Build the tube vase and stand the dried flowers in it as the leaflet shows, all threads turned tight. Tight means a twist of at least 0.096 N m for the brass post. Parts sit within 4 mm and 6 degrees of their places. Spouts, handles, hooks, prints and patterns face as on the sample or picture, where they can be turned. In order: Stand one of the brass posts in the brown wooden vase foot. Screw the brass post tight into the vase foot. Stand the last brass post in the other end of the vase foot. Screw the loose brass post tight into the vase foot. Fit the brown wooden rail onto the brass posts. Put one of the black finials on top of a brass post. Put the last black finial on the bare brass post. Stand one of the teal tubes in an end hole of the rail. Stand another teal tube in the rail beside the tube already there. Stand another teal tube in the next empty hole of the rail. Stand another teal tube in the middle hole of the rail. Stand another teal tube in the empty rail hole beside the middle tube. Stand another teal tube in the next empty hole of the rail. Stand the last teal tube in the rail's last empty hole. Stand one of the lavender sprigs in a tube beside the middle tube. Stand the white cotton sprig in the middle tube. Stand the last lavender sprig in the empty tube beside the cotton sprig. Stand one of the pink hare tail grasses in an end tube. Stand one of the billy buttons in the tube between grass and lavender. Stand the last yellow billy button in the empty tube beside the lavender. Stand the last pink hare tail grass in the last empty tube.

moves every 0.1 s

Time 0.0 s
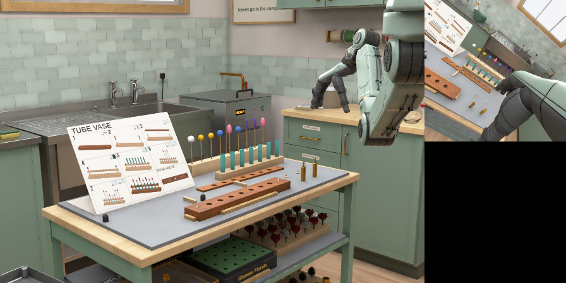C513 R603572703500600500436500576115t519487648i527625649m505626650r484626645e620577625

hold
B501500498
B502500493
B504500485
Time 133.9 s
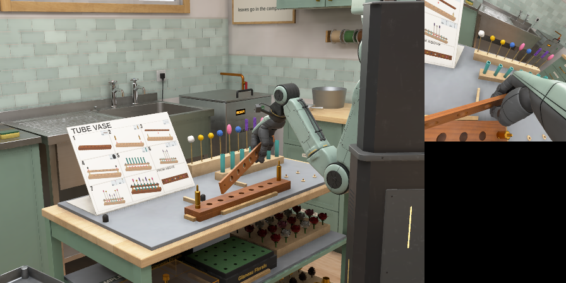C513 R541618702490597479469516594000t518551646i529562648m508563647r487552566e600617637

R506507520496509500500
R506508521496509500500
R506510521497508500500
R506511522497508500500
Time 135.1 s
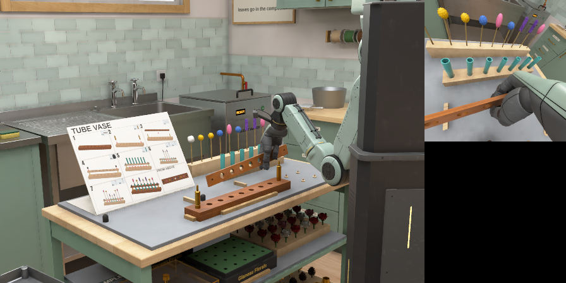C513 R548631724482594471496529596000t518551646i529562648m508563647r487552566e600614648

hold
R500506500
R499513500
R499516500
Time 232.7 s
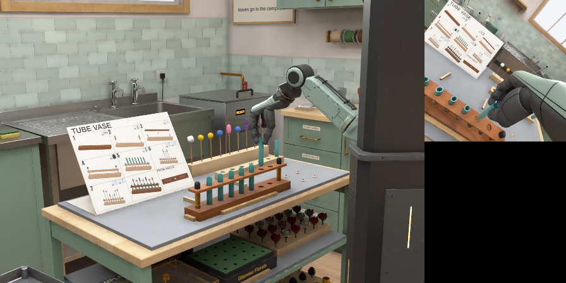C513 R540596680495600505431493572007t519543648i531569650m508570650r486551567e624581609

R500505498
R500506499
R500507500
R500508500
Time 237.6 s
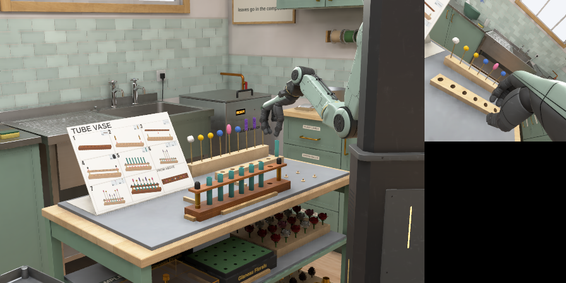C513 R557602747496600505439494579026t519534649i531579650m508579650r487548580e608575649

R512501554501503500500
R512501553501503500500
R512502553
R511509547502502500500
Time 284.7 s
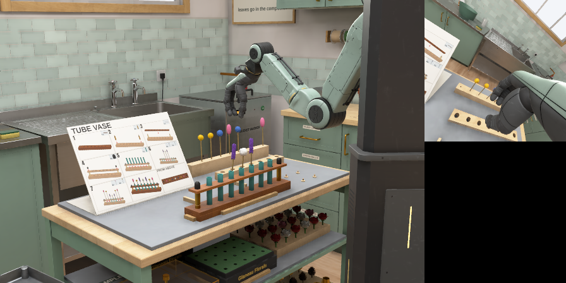C513 R522581734499600501447499585035t520529649i531583650m508583650r487549580e587568655

R492503551501499500500
R492503552500499500500
R492503551500499501500
R493504548501499501500
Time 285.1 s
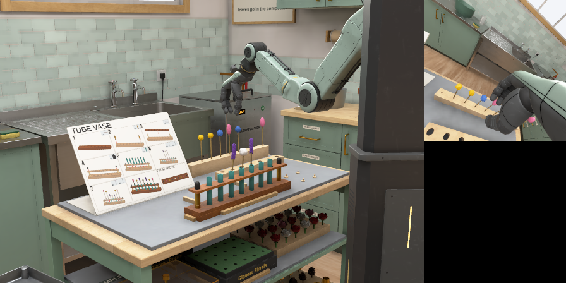C513 R519582760500600500445500584035t520529649i531583650m508583650r487549580e583557670

R493507544501499500500
R494515537
R495524528
R497528516501500501500
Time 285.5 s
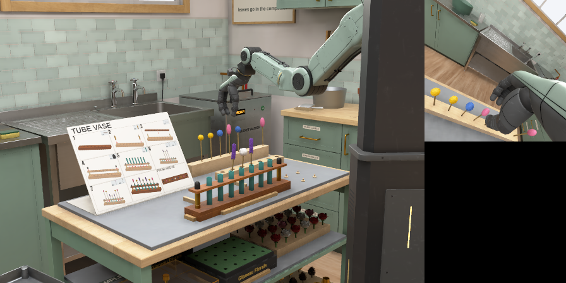C513 R517589777500600499444501583035t520529649i531583650m508583650r487549580e580545681

R498525506
R499517501
hold
hold
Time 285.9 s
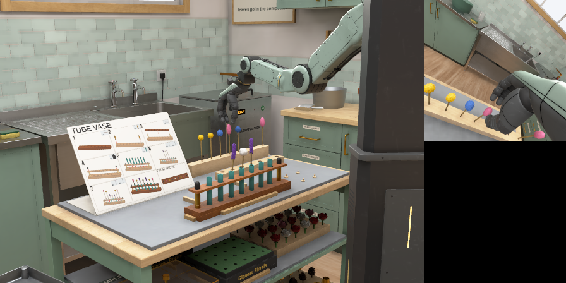C513 R516596779500600500444500583035t520529649i531583650m508583650r487549580e580545682

hold
R500507500i500499500m500499500
R500513501500499499500t500504500i500496500m500495500
R500515501i500495500
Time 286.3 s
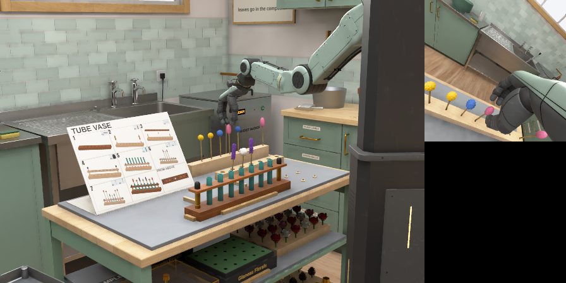C513 R516599779500600500444500583033t520530649i531582650m508582650r487549580e580545682

R500515501500500500500t500504500i500495500m500495500
R500514500t500504500i500495500m500495500
R500511500t500504500i500495500m500495500
R500508499t500504500i500495500m500494500
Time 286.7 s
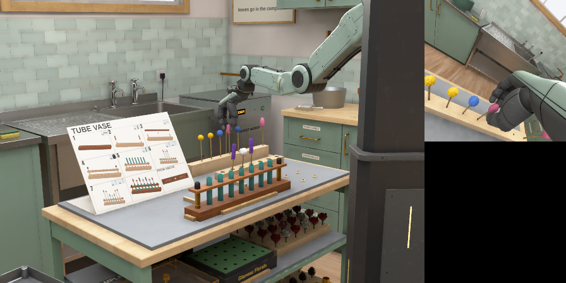C513 R516604779500600500444500583022t520535649i531576650m508576650r487549580e580544682

R500505499t500504500i500495500m500494500
R500503500t499504500i500495500m500494500
Rt499499500i500495500m500499500
Ri500495500
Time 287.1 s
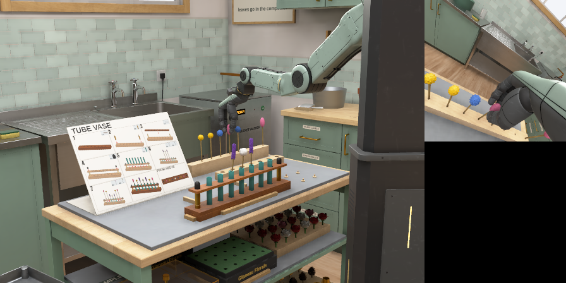C513 R516606779500600500444500583013t520537649i531569650m508570651r487549580e580544682

Ri500495500
Ri500494500
Rt500505499i499499499m500497499
R500492500t501506499r500500497
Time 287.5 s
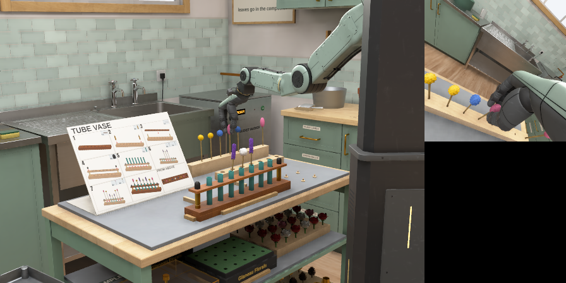C513 R516606779500600500444500583012t519536649i531564650m508570650r487549580e580545682

R500478500t501507499i499500499m500497499r500500496
R500463500
R500452499i500497499m500497499r500500497
R499447494500499500500m500496499r500501497
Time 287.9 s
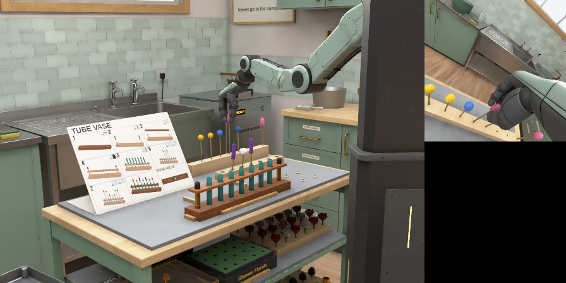C513 R516591779500600500444500583011t519538649i531566650m508570650r487549575e580544682

R498450485500498500500t501506499r500501497
R497461471499497500500t501507498i499497499m500496498r500501497
R495475458499495499500r500501497
R493487449499494499500
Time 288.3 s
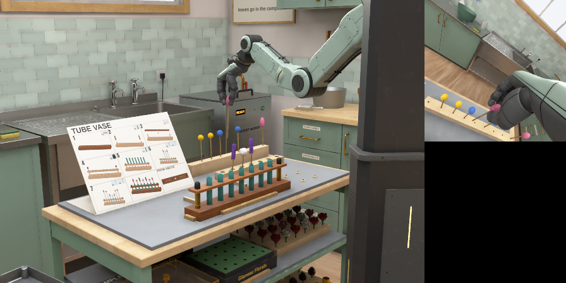C513 R515575770500600501441499581010t520538649i531566650m508569650r487550572e579549678

R492495445499494500500r500501498
R493499445499494500500
R493501445499493499500
R493501445498493499500
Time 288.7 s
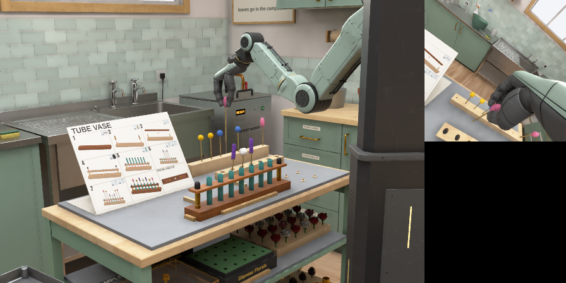C513 R511573743500600501433499574010t520538648i531566650m508570650r487551570e580559664

R493501444498494500500
R492501444499494500500
R492501445499493499500
R493501445499493499500
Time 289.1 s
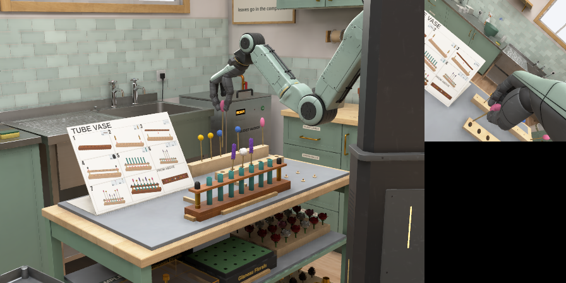C513 R508573722500600501427499568010t520538648i531566650m508570650r487551570e581567652

R493501445499494500500
R493501444499494500500
R493500444499493500500
R492500445499493499500
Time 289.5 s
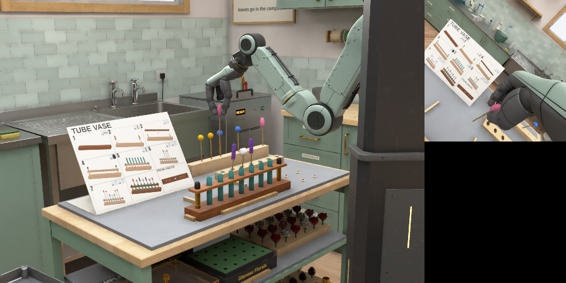C513 R504573694500600501420499560010t520538648i531566650m508570650r487551570e583572640

R492501445499494499500
R493501445499494500500
R493500445499493500500
R493500445499493500500
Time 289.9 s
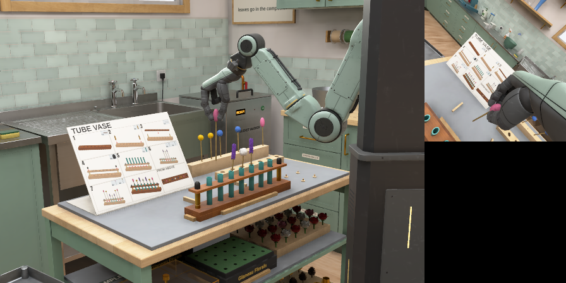C513 R501573673500600501415499553010t520538648i531566650m508570650r487551570e585574630

R493500446499494500500
R494500453499495500500
R495500464499496500500
R497500478499497500500
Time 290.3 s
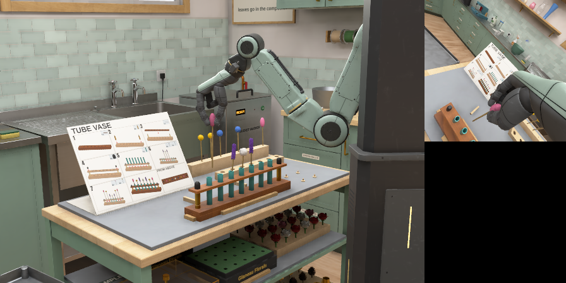C513 R497573649500600501411499545010t520538648i531566650m508570650r487551570e586576623

R499500491
Rt500506499i500498500
Rt500505499r500499501
hold
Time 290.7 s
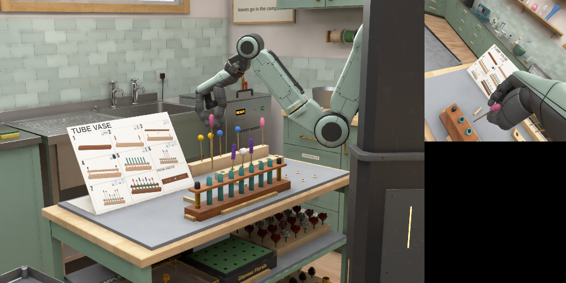C513 R497573647500600500410500544011t520538649i531566650m508570650r487551570e586576622

R498501495r500499502
R496504485500500499500
R496505479
R496504479
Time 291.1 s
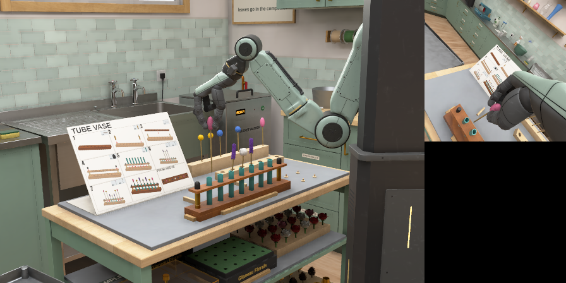C513 R496574643501600500410501544011t520538649i531566650m508570650r487550571e585576620

R497505485
R499506494
R500506499
R500506500
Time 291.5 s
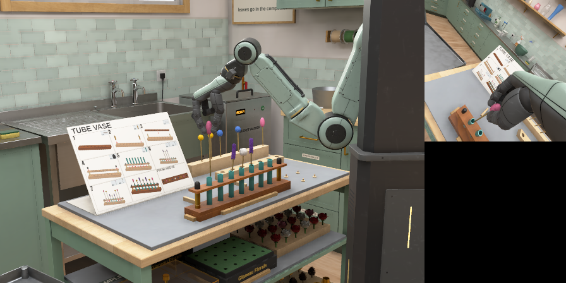C513 R494577637501600500410501544011t520538649i531566650m508570650r487550572e587576619

R500505500
hold
Rt500506499
Rt500505499
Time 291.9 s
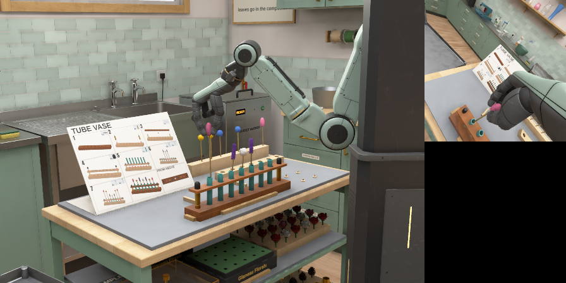C513 R494578637501600500410501544010t520538649i531566650m508569650r487550572e588577619

hold
R500507501
R499520501500500499500
R498532502499500498500
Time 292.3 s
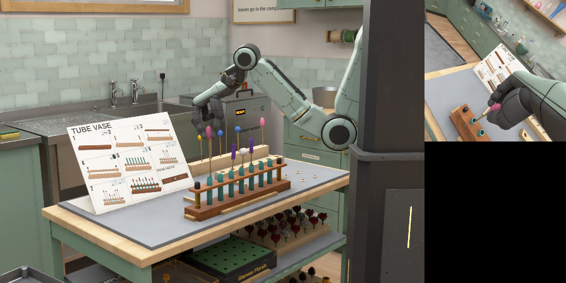C513 R494582638502600500410501544011t520538649i531566650m508569650r487550572e590577618

R497539503498500498500
R498538504
R498532503499500499500t500506498
R499521501t500507498i499498499r500500499
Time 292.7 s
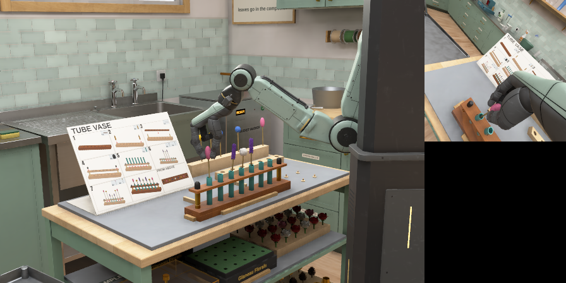C513 R493597639504600498410505544011t520538649i531566650m508569650r487550572e595579618

R500508500r500501498
R500501500t500506499
Rt500505499i500499499r499500500
hold
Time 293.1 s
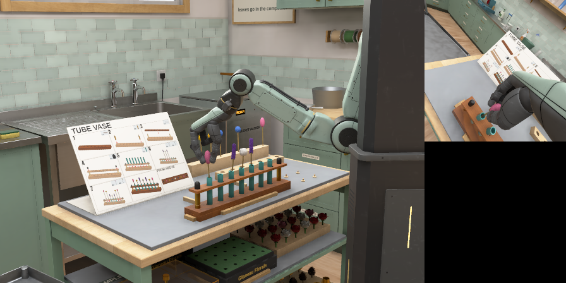C513 R493600639505600497410505544010t520538649i531566650m508569650r487551570e596579618

Rt500503500i500499500m500498500r500500501
Rt500501500i500500501m500500501r501500500
Rt500499500m500501500
Ri500501499r500500499
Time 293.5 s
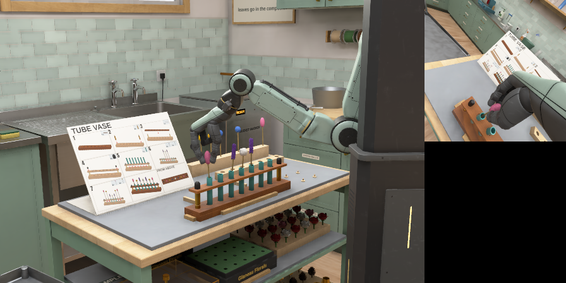C513 R493600639504600498410505544012t519537649i531566651m509570651r487550571e596579618

Rt500499499i499501499m500501499
Rt500499500i500502500m500502500
Rt500495499i500506500m500506499
Rt500493500i500512500m500509500r500499505
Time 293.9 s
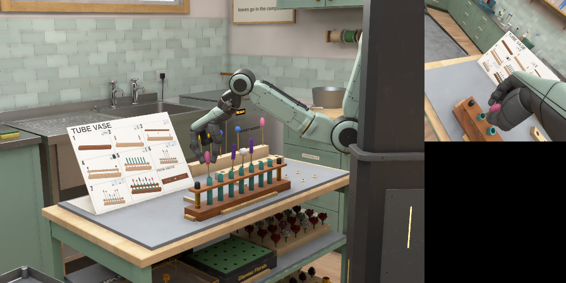C513 R493600639504600498410505544017t519535649i531569650m509573650r487550570e596579618

Rt500492500i500514500m500510500r500499507
Rt500496500i500510500m500506500r500499507
Rt500499500r500499505
Rt500502500
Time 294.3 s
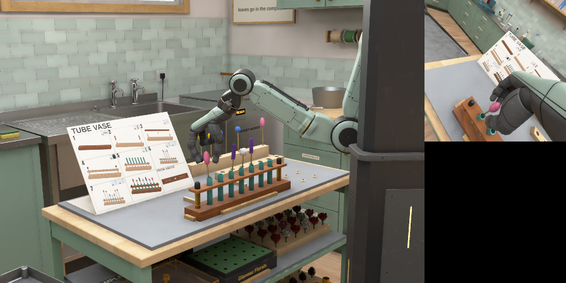C513 R493600639504600497410505544035t519528648i531582650m509582650r487549578e596579618

hold
Rr500500501
R500493500
R500479500
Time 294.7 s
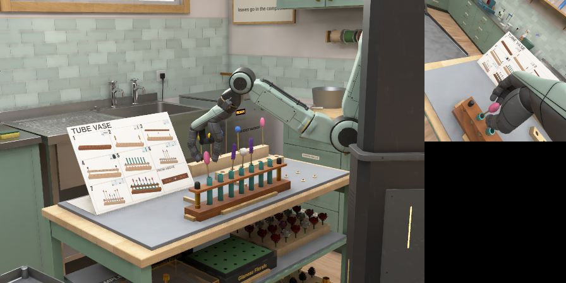C513 R493599639505600497410505544033t519530649i531582650m509582650r487548579e596579618

R500466501
R500458504
R499463513500501500500
R498477527500503500500
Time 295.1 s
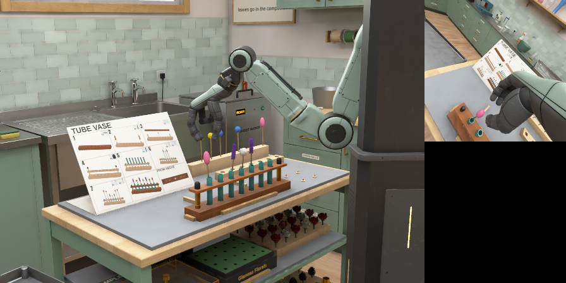C513 R493582643504600498411504545033t519530649i531582650m509582650r487548579e587576620

R497491541500504500500
R496499550500504500500
R496503553501504500500
R496504553501505501500
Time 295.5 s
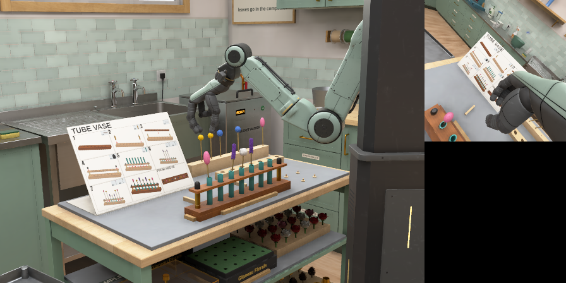C513 R492582662504600497413505550033t519530649i531582650m509582650r487548580e583574628

R496504553501505501500
R496503553501505501500
R496504553501505501500
R496504553501505501500
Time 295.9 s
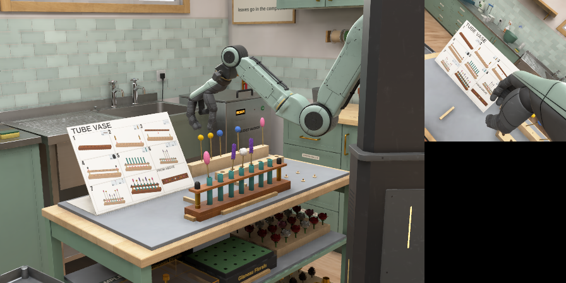C513 R490584689503600497418504557033t519530649i531582650m509582650r487548580e579571637

R496504553501505501500
R497504553502505501500
R497504553502505501500
R496504553501505501500
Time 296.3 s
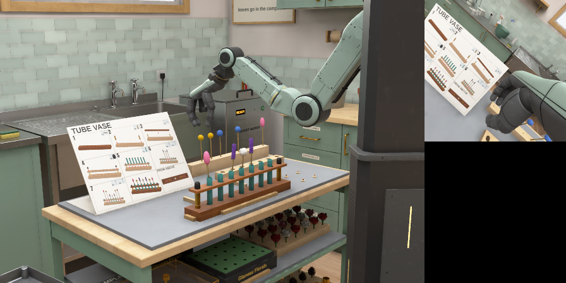C513 R489585713502600498422503563033t519530649i531582650m509582650r487548580e575565648

R495503553501505501500
R496503553502505501500
R496505553502505501500
R496506552502505502500
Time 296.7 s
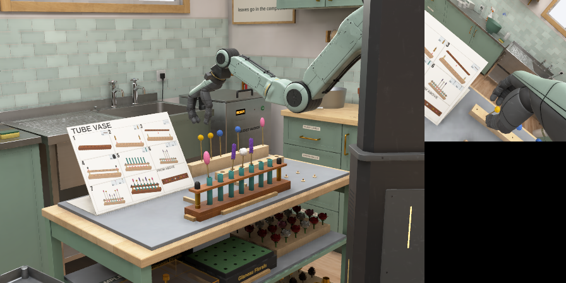C513 R488587737501600498427502568033t519530649i531582650m509582650r487548580e571557661

R496512546502505502500
R497523536501504501500
R498528523
R498526510502501501500
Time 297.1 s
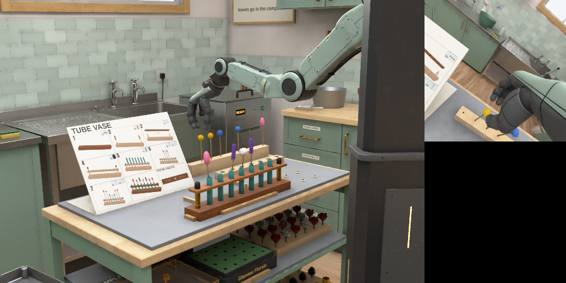C513 R487597751500600498430501572033t519530649i531582650m509582650r487548580e569549670

R498519502
R499509498
R500502498
R500501499500500500500
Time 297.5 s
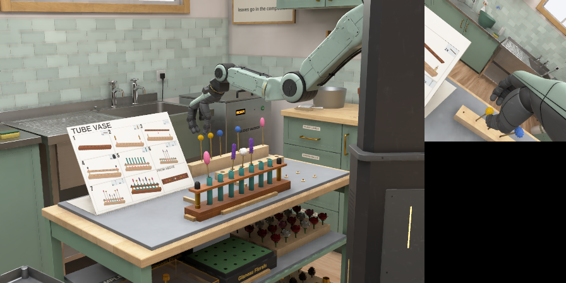C513 R487601751500600500430500572033t519530649i531582650m509582650r487548580e569550669

hold
hold
R501505501t500503500i500497500m500497500
R502511502t500505500i500496500m500495500
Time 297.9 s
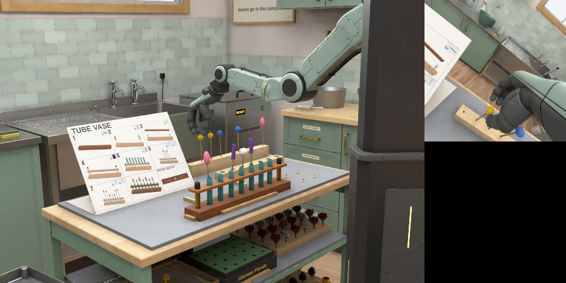C513 R487602751500600500430500572030t519532649i531581650m509581650r487548580e569550669

R502514502i500496500
R501513501t500504500i500496500m500495500
R500509500t500504500i500496500m500495500
R500506499t500504500i500495500m500495500
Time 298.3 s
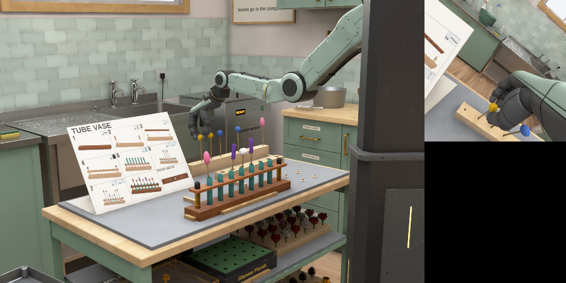C513 R487607752500600500430500572019t520537649i531576650m509574650r487548580e569550669

Rt500504500i500495500m500495500
Rt500499500i499500500m500495500
Rt500502500i500499500m499500500
Rt501507498i500498499m499499499r500500498
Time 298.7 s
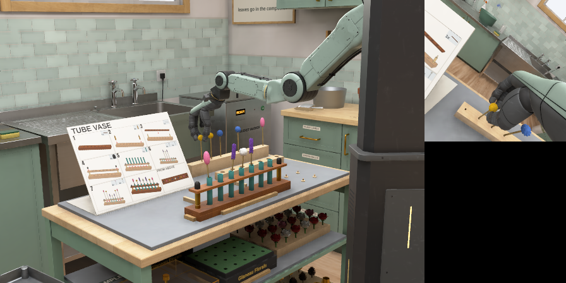C513 R487608751500600500430500572017t519537649i531574650m508572650r487548579e569550669

R500498500t500507498m500500499r500500496
R500487500i500497499m500498499
R500473500i499496499r500500496
R500460500m500497499
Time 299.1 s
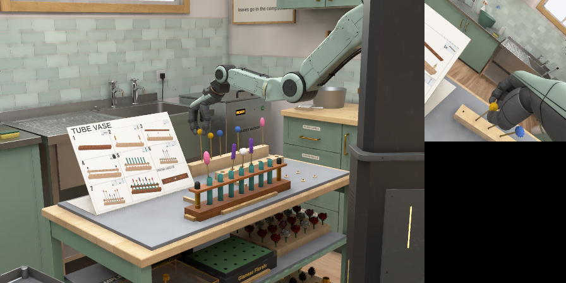C513 R487600751500600500430500572016t519538648i531574650m508572650r487548575e569550669

R501453498r500501497
R502454491t501506499
R503461481500498499500t501507499r500501497
R505474467500496499500
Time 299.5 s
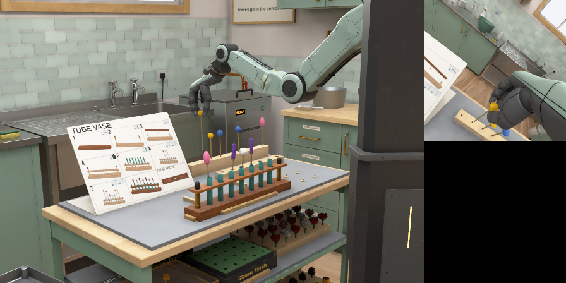C513 R488581746500600501429499571015t519538649i531574650m508572650r487550571e569550668

R507486456499495500500i499496499r500501498
R509494450499495500500r500501498
R509497448499495499500
R509498448499495499500
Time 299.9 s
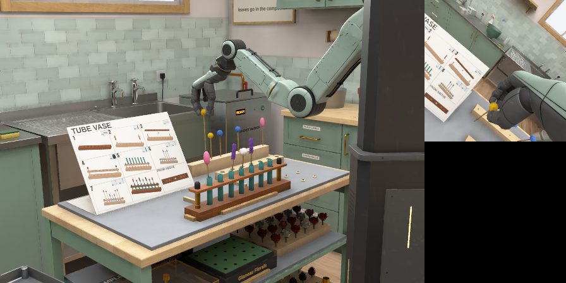C513 R492578724499600501424499565015t519538649i530574650m508572650r487551569e573560657

R508499448499494499500
R509499449499494499500
R509499448499495499500
R509498448499495499500
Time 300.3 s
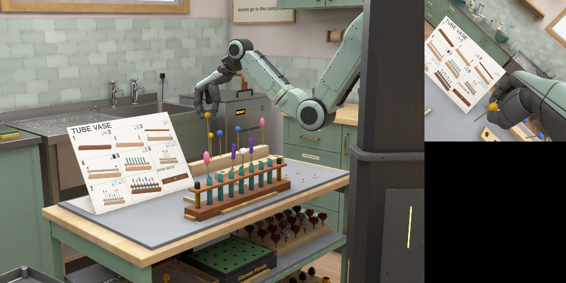C513 R495577701500600501419499559015t519538649i530574650m508572650r487551569e579568645

R509498448499494499500
R509499448499494499500
R509499448499495499500
R509499448499495500500
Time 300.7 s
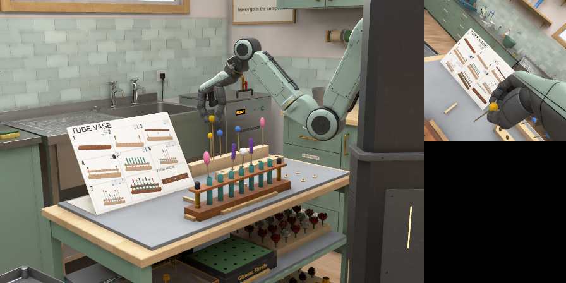C513 R499576678500600501415499552015t519538649i530574650m508572650r487551569e584573634

R508498448499495500500
R508498449499495499500
R508498452499495499500
R507499461499495499500
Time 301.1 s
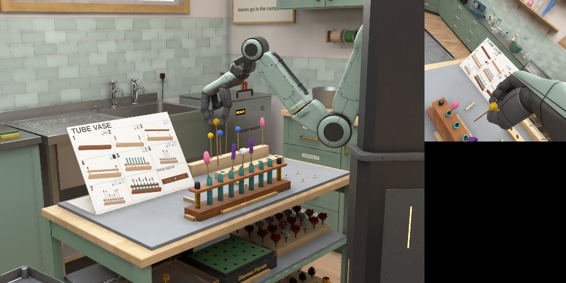C513 R502575656500600501411499546015t519538649i530574650m508572650r487551569e589577625

R505500473
R502500486499498500500
hold
hold
